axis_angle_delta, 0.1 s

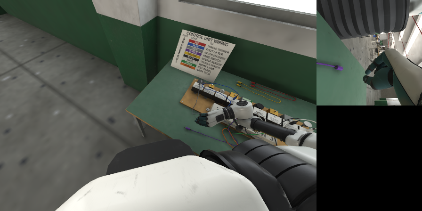R 261 -301 112, 49 51 -70, -49 83 26, 0, tips 15 38 124, 16 56 125, 6 43 74, -10 40 66, -22 39 60. Base. Head -12 57. Camera 70 -21 688, 50 -11 -86, -21 -98 0

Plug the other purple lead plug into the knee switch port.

position: -0.3 0.5 -1.1; rotation: -0.74 -0.40 0.54 10.1; thumb: 0.0 0.0 0.0; index: 0.0 0.0 0.0; middle: 0.0 0.0 0.0; ring: 0.0 0.0 0.0; little: 0.1 0.0 0.0
base: 0.0 0.0 0.0
